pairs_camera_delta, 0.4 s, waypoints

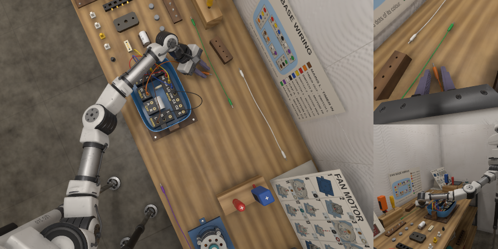R 75 -217 1102, 65 35 68, -40 91 -9, 26. Base. Camera 1943, 0 -9 -100

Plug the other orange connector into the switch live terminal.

position x=+1 y=+0 z=+3 rotation rx=-0.1 ry=-0.1 rz=+0.0 grip=-26 | base forward=+0 left=+0 turn_left=+0.0
